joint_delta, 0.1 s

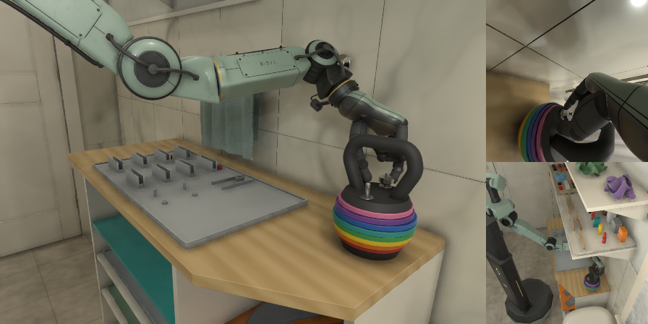R joints 61 44 54 -39 -74 19, 320 -700 136, -46 -4 -88, 6 -100 1, 16, tips 20 32 149, 21 83 150, 8 52 90, -13 48 80. Torso joints 642. Base. Camera -331 -515 345, 95 13 -29, 14 -99 1

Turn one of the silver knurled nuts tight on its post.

R525498502508510480499t500500500i500498500m499499500r500500500 B500500500
